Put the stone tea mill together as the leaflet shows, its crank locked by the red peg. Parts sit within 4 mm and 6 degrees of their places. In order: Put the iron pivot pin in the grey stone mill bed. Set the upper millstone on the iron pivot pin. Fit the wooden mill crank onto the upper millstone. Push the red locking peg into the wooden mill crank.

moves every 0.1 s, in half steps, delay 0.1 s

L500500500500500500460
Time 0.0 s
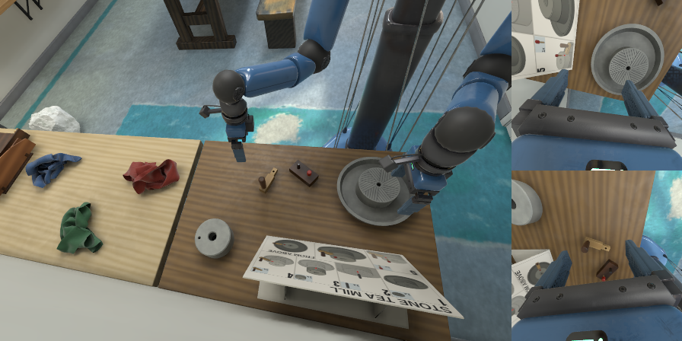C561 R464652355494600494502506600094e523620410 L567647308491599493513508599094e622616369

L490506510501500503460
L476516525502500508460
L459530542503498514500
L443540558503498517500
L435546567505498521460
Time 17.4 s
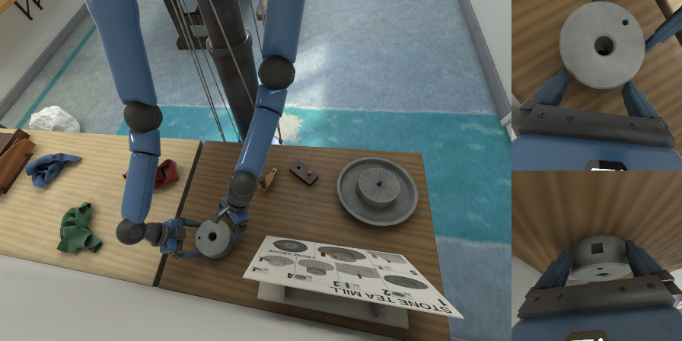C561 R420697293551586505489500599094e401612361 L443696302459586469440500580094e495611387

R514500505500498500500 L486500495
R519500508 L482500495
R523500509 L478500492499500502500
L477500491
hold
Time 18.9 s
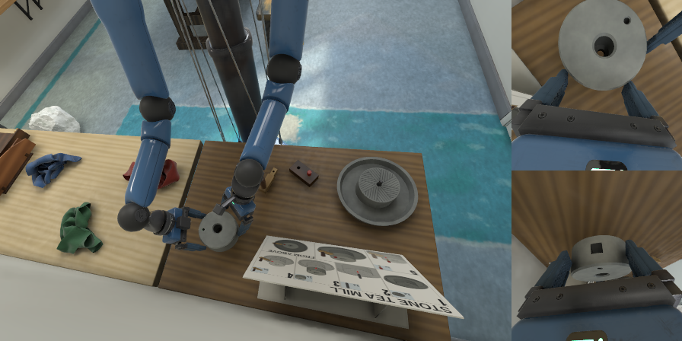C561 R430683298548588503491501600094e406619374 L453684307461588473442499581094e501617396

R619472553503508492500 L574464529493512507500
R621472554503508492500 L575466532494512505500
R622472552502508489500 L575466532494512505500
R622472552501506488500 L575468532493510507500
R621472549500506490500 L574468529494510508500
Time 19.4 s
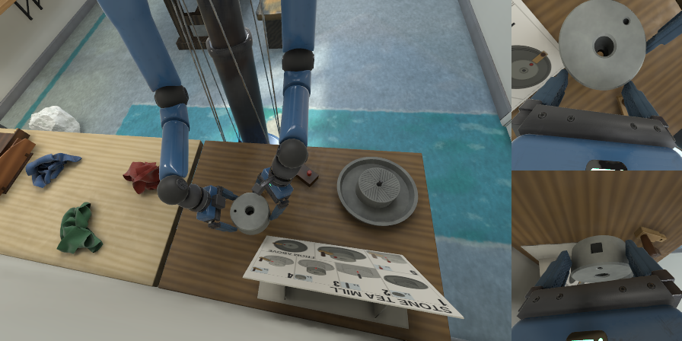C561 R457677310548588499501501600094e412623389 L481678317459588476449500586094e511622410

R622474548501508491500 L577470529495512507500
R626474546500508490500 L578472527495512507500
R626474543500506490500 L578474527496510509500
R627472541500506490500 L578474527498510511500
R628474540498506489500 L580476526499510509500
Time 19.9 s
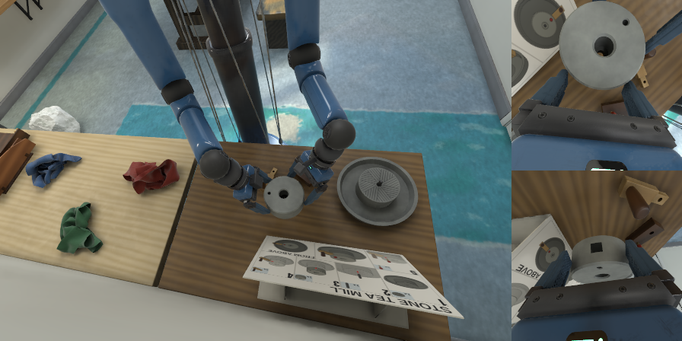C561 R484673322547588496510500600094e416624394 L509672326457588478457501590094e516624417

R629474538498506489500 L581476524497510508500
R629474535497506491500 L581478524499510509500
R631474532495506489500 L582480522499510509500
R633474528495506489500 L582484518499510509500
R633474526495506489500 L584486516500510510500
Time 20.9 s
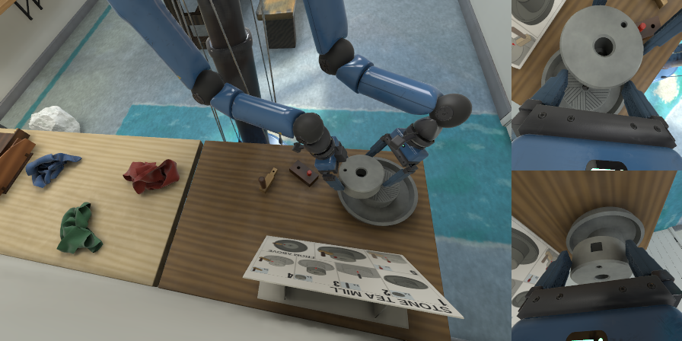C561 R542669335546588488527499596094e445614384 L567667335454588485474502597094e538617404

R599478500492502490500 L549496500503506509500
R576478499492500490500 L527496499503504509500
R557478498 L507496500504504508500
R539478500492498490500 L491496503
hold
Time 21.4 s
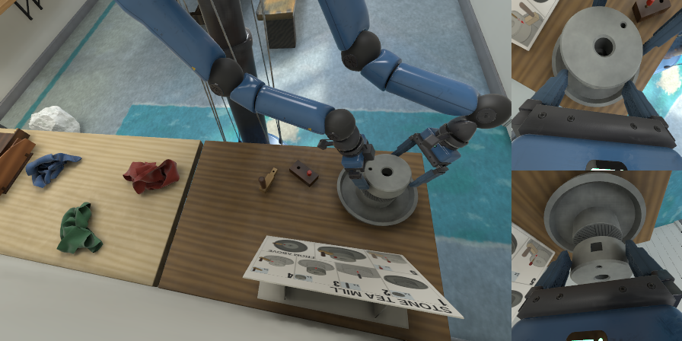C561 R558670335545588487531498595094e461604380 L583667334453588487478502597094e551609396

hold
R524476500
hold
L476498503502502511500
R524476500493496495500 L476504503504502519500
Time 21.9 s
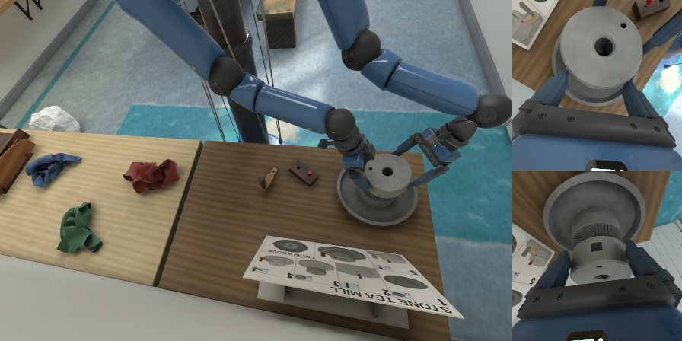C561 R558670335545588486531499595094e461603380 L583667334453587487478502597094e551609396

R524476500494496498500 L475510505505502528500
R526480501495496504500 L476510503505502525500
R526486501496496509500 L476510503505502518500
R526492501497496505500 L475512505
R525500503 L472516505502502511500
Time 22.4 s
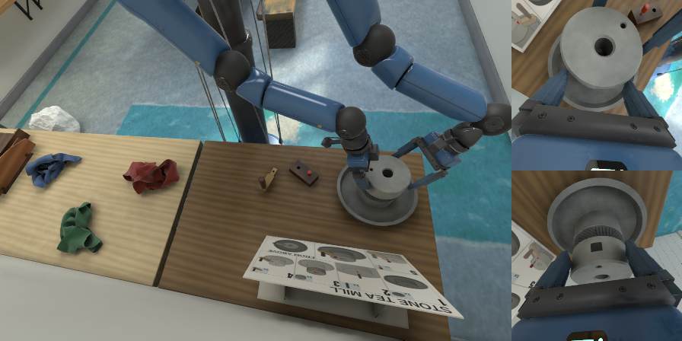C561 R558671335535593488531501595094e467598378 L583671334443582489477498597094e557604393

R523504501 L472520505
R523506501 L472522505
R526502501 L473518504
R527496499 L476514503
R527488499 L475506505
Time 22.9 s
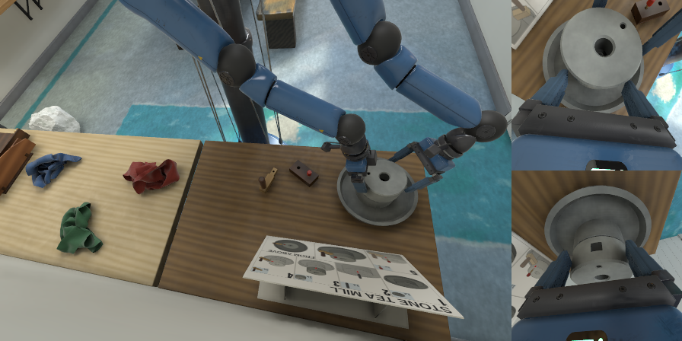C561 R558677335534593488531501595094e471593376 L583677334443581488477498597094e560602391

hold
R524488500
hold
hold
R523488501 L471502504
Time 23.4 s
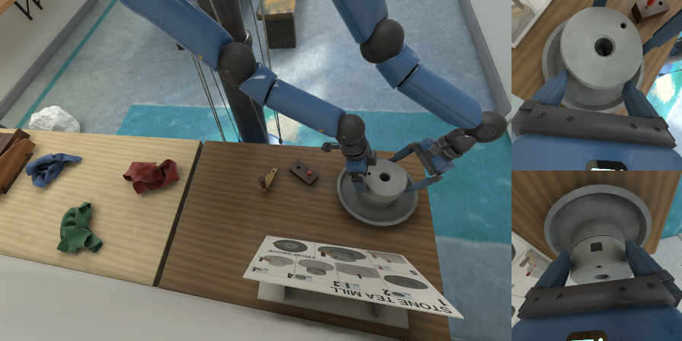C561 R558677335535593488531501595094e472592375 L583678334443581488477498597094e561600390

R520486502
hold
hold
R519486504 L468500505
R517484504 L467500506
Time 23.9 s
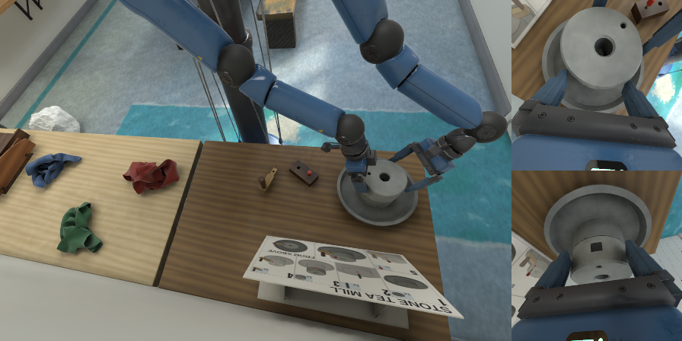C561 R558677335535593488531501595094e471593376 L583678334442581488477498597094e561600390

R517484504 L465498505
R518484502 L467498506
hold
hold
R523484501 L473498504
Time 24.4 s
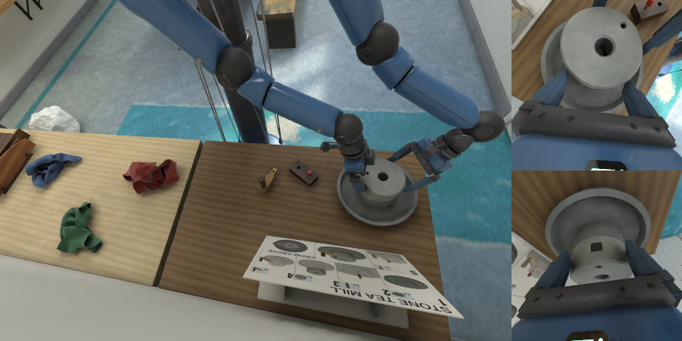C561 R557677336535593488531501595094e469595377 L582678334443581488477498597094e559602391

R526484501 L474500502
R527486499 L476500503
hold
L476502503
hold
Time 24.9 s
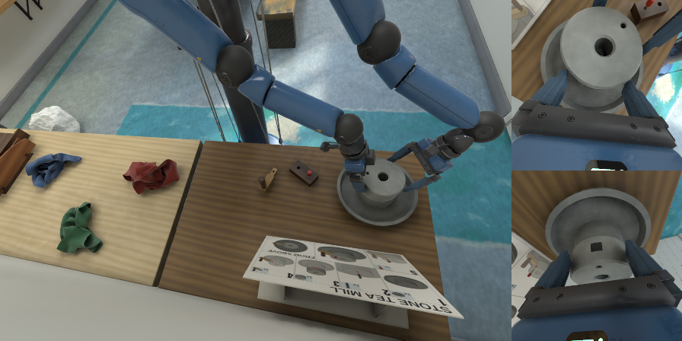C561 R557677336535593488531501595094e470594376 L582678334443581489477498597094e560601391

hold
R517486500 L487500501
R506482499 L497496501
R493476500 L512490501
R480470501496498495500 L522480500
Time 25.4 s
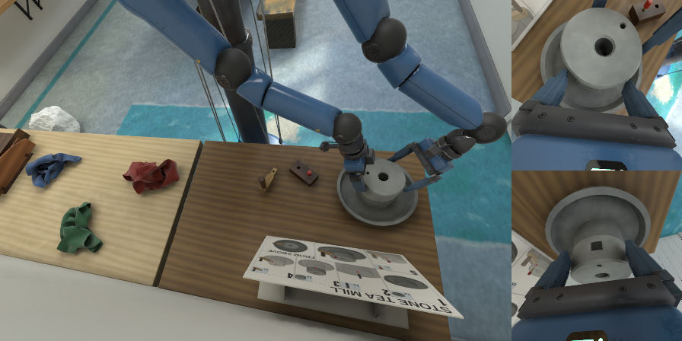C561 R557676336537592487531501595094e468596377 L582677334440579489478497598094e561599389

R472460502499500497500 L519466501
R474444502504506498500 L507456500
R456440501515522496500 L497456501499498497500
R431450501526536494500 L489460498499496494500
R417468501535548492500 L478464497498494492500
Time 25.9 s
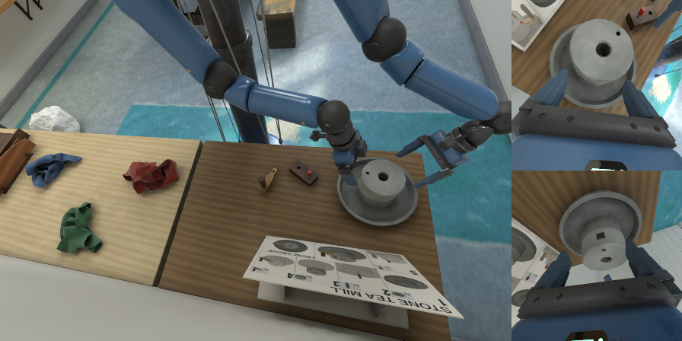C561 R547663336539592489541494591094e456607381 L585668334441580489477497597094e562600390

R410482501539554493500 L470470494497490491500
R407492501541556494500 L463478494496488488500
R408498503541558497500 L457482495496486488500
R411502502542558499500 L448486494495484487500
R411504502543556501500 L442488492492482483500
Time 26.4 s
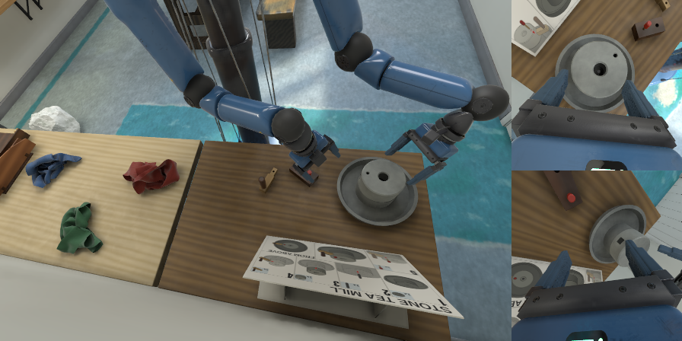C561 R522659336542591502578463550094e438617384 L576661332452586480466503594094e548612399

R411508502545556502500 L436490490492480480500
R414512502544554503500 L430490488489478480500
R417516501542554507500 L425490490488476479500
R417518501542554509500 L420492489488476479500
R418522502542554509500 L420496489485476480500
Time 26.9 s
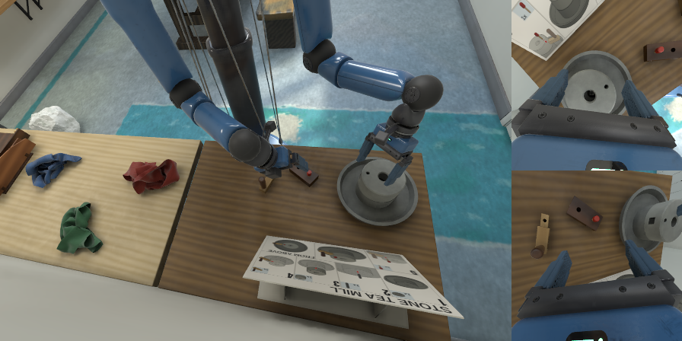C561 R498662337544588517590458486094e424622388 L556658329476590464450520584094e528622413

R420530503544552511500 L423502488482474480500
R426534502543550512500 L427506489482476483500
R430538503541548514500 L434510491483478486500
R440538502535542512500 L447512493485482487500
R453534502528534512500 L458512493488486489500
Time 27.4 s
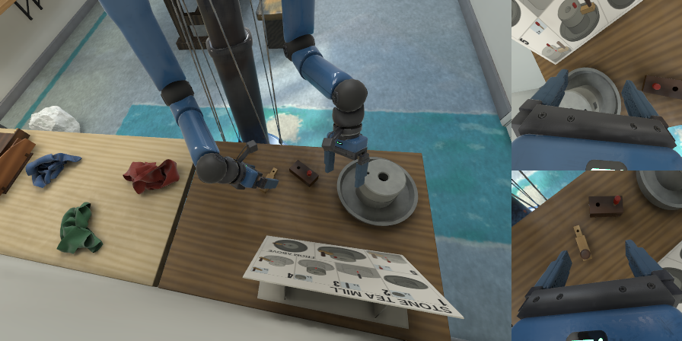C561 R477671337546584530572485432094e416623391 L536659327502585448438542566094e514625431

R468524500520524509500 L472510495492492494500
R480516501513514506500 L482506498494496498500
R490508500507506505500 L491504499
R497502501502502501500
L500500500500500500500
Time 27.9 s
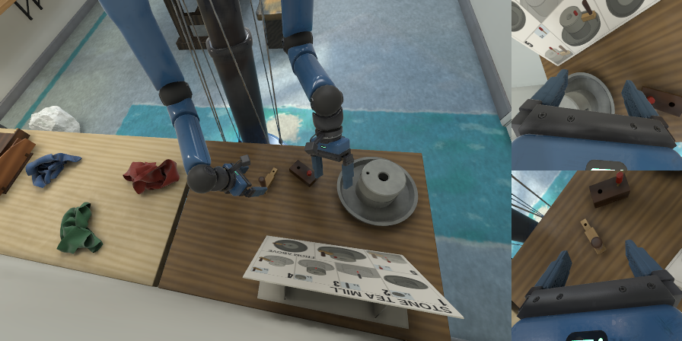C561 R470676337546582535560500420094e415623391 L530661325509582443436548560094e513625437

hold
R500500500500500500460
R507512505500500500460
R515524510499500502460
R521538515499500502461
R525546520
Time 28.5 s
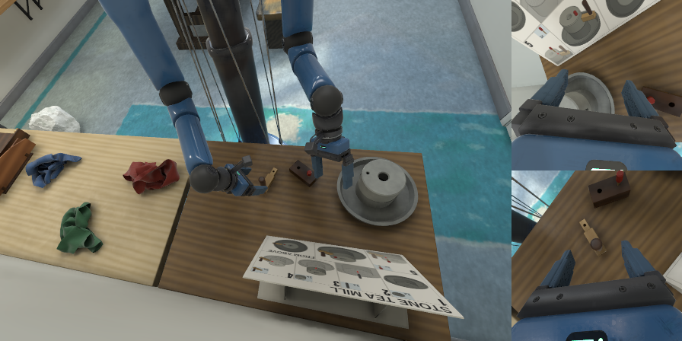C561 R472679338546582534560500420074e415623392 L530661325509582443436548560094e513625437

R524542519
R520534514
R515524510
R508516506
R503508502
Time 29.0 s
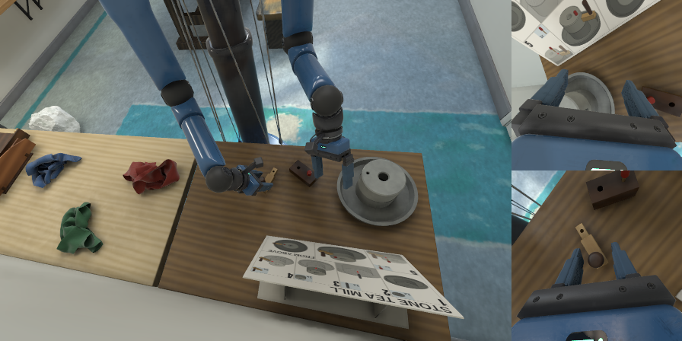C561 R478689343545582534560500420050e416623392 L530661325509582443436548560094e513625437

R502502501
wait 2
R500498500500500500460
R500498500500500500460
R500500500500500500460
hold
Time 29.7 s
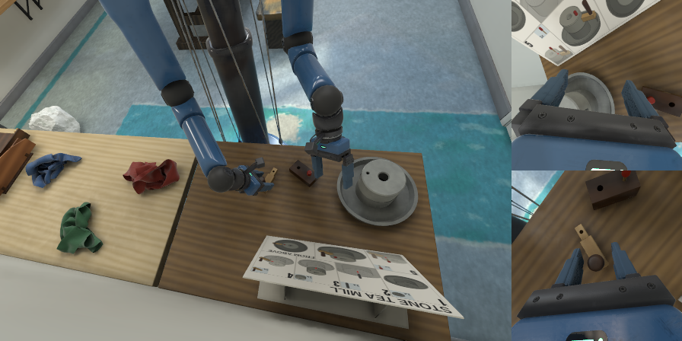C561 R478690343546582534560500420050e416623392 L530661325509582443436548560094e513625437

R500500500500500500464
hold
hold
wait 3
R500488500
R500476500
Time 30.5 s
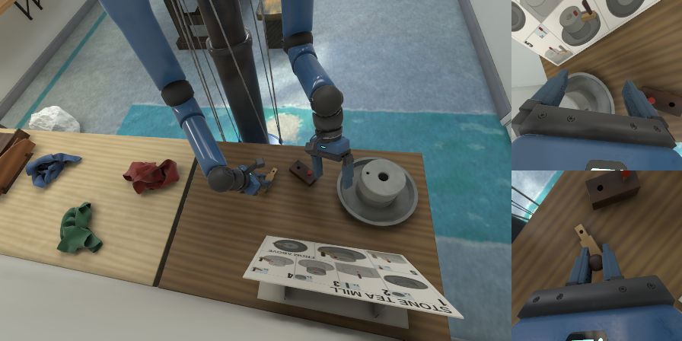C561 R478691343546582534560500420022e416623392 L530661325509582443436548560094e513625437

R496464495500506500500
R490452486500512500500
R481444468500526500500
R470438448501542498500
R462438435501554498500
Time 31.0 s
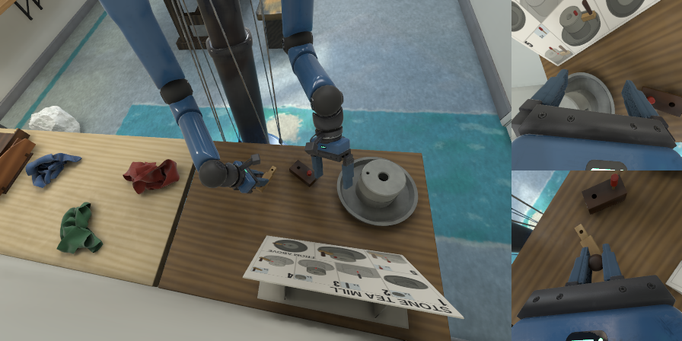C561 R476680339549582529551500414022e414624395 L530661325509582443436548560094e513625437

R458444427500560500500
R459448426500560500500
R463450431500558500500
R469456442500550500500
R475466456499540502500
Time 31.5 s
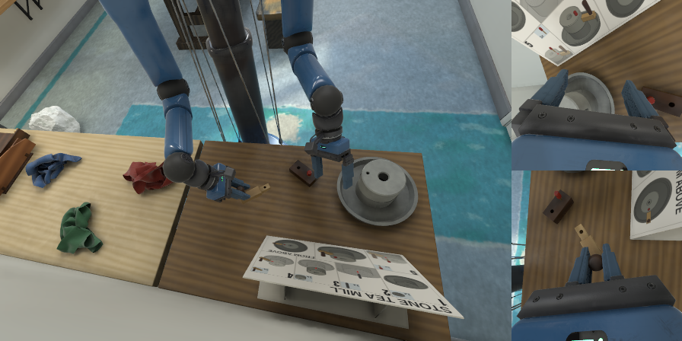C561 R465664320557582499498500400022e411624397 L530661325509582443436548560094e513625437

R483476469499530502500
R489484480500520500500
R496492492
R499498497
R500500500500500500500
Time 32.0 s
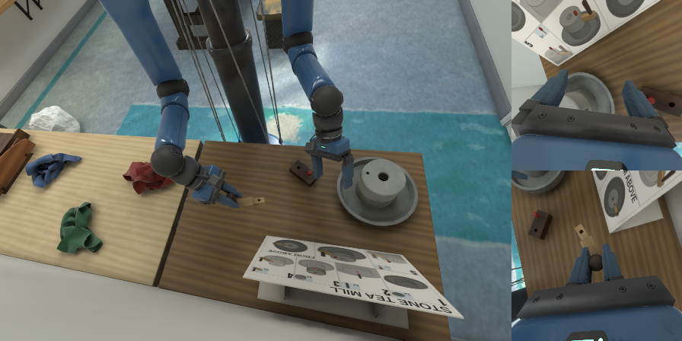C561 R461658312555582485473500404022e411624397 L530661325509582443436548560094e513625437

hold
hold
B499504501
B496510503
B493516505
B491522507
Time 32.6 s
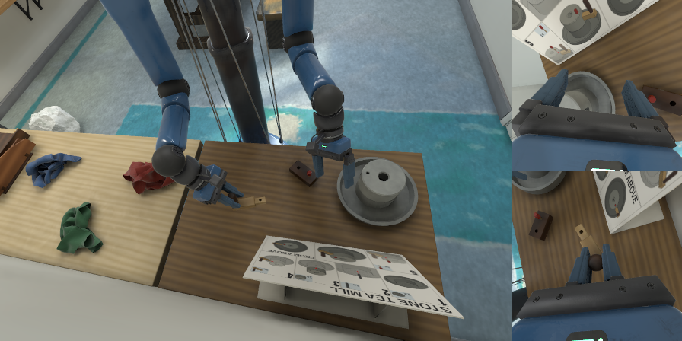C561 R462658312555582485473500404022e413624398 L532661326509582443436548559094e515625438

L505498506 B489528508
B486534510
B484537512
B483540513
B482543513
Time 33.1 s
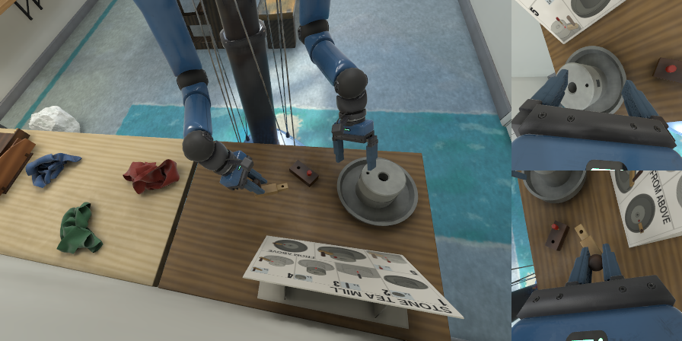C561 R482658323556582487477500403022e429624407 L551661340511582444433548557094e529625451

B481545513
B481546514
B481546514
B481545514
B482542513
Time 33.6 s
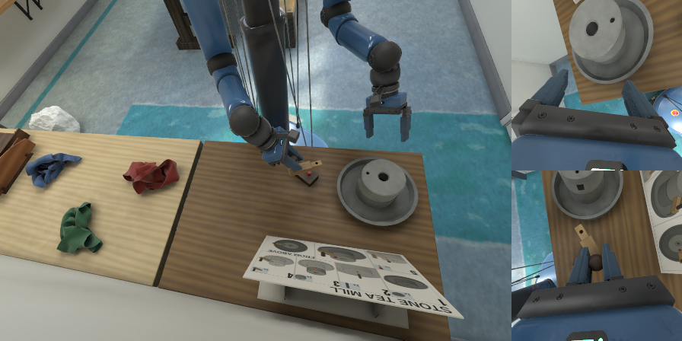C561 R510658341556582490482500402022e452624422 L578661362514582444431548553094e550625471

B484539512
B485536511
B487532510
B489526508
B492520507
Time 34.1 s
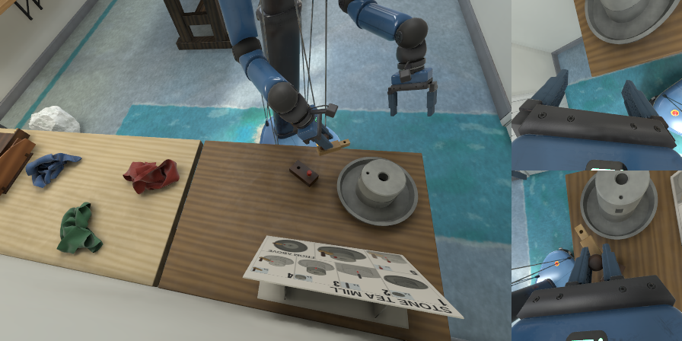C561 R533658358556582492487500401022e472624436 L600661381516582445428548550094e567625489

B494515505
B497509503
hold
hold
R490508479500514500500
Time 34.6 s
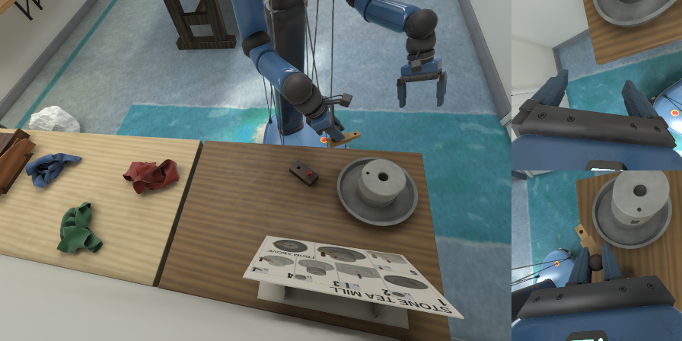C561 R541658364556582493488500401022e478624440 L608661388517582445427548549094e573625495

R486516461500530500500
R483524447500546500500
R479530435500558500500
R481530436500556500500
R484524445497546501500
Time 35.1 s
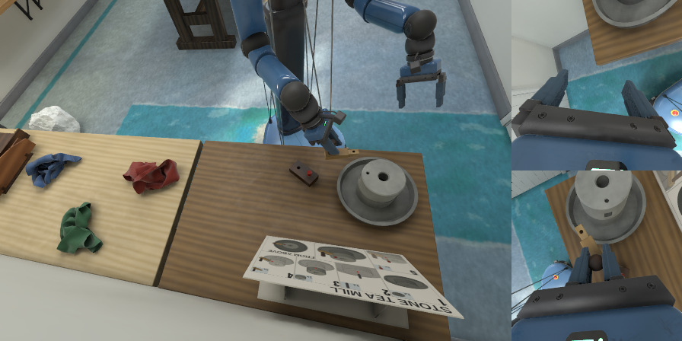C561 R537663352552582476457501410022e478624440 L607661388517582445427548549094e573625495

R488516460497534501500
R492510473500522500500
R496504488500510500500
hold
hold
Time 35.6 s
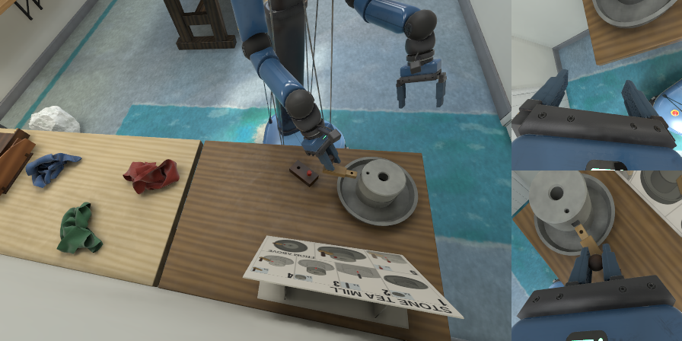C561 R534668342543582462433500425022e479624438 L607661387517582445427548549094e573625495

R500498500
hold
hold
hold
R507500500500502500500
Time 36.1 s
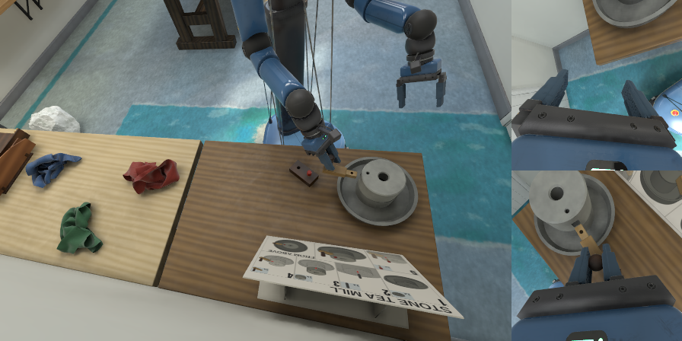C561 R534668342542582462433500425022e479624438 L607661388517582445427548549094e573625495

R514498500500504500500
R517498497
R518500495
R522500493
R523498491
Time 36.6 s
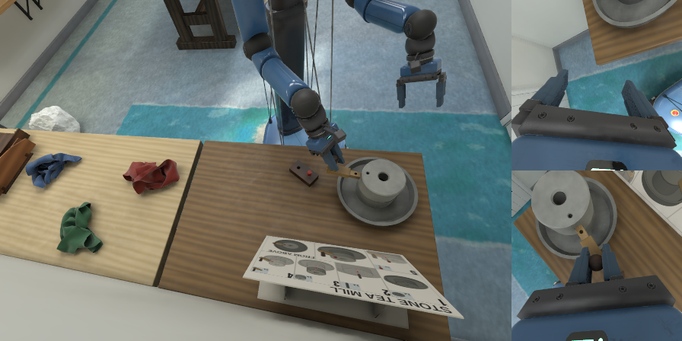C561 R538668341542582461432500427022e480624437 L607661388517582445427548549094e573625495

R526500491
R526500491
R522498493
R516498494
hold
